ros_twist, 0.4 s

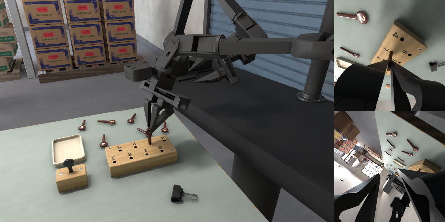R 200 -124 153, 84 -35 -41, -7 69 -72, 34. L 389 -36 77, 44 6 -90, -14 99 0, 5. Camera 602 426 381, -43 -78 -45, -87 49 -1

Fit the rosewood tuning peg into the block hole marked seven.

right_twist: {linear: {x: 0.000, y: 0.000, z: 0.000}, angular: {x: 0.00, y: 0.00, z: 0.00}}
right_gripper: {position: 0.034}
left_twist: {linear: {x: -0.001, y: 0.002, z: -0.020}, angular: {x: 0.01, y: 0.01, z: 0.01}}
left_gripper: {position: 0.000}
